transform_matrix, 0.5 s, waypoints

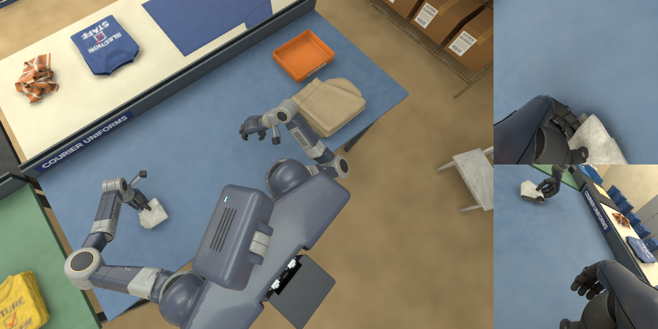R 333 -346 973, 0 0 -100, 79 61 0, 44, tips 15 17 124, 21 76 125, 4 76 125, -13 77 122, -28 79 109. L 501 163 845, -63 8 -77, -77 7 63, 22, tips 15 -29 125, 21 -65 125, 4 -66 125, -13 -66 121, -27 -68 110. Base. Camera 17 27 2016, 23 -24 -94, -74 -67 -1
right matrix: -0.607 0.794 -0.003 0.333 0.794 0.607 0.003 -0.346 0.004 0.000 -1.000 0.973; gripper: 0.044; thumb: 0.015 0.017 0.124; index: 0.021 0.076 0.125; middle: 0.004 0.076 0.125; ring: -0.013 0.077 0.122; little: -0.028 0.079 0.109
left matrix: -0.099 -0.771 -0.629 0.501 -0.995 0.066 0.076 0.163 -0.017 0.634 -0.773 0.845; gripper: 0.022; thumb: 0.015 -0.029 0.125; index: 0.021 -0.065 0.125; middle: 0.004 -0.066 0.125; ring: -0.013 -0.066 0.121; little: -0.027 -0.068 0.110
base: 0.000 0.000 0.000

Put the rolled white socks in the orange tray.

right matrix: -0.607 0.794 -0.003 0.332 0.794 0.607 0.003 -0.346 0.004 0.000 -1.000 0.973; ring: -0.012 0.077 0.122; little: -0.028 0.078 0.109
left matrix: -0.084 -0.944 -0.320 0.508 -0.996 0.071 0.051 0.164 -0.025 0.323 -0.946 0.843; gripper: 0.033; thumb: 0.015 -0.024 0.125; index: 0.021 -0.071 0.125; middle: 0.004 -0.071 0.125; ring: -0.013 -0.071 0.121; little: -0.027 -0.073 0.110
base: 0.000 0.000 -0.001
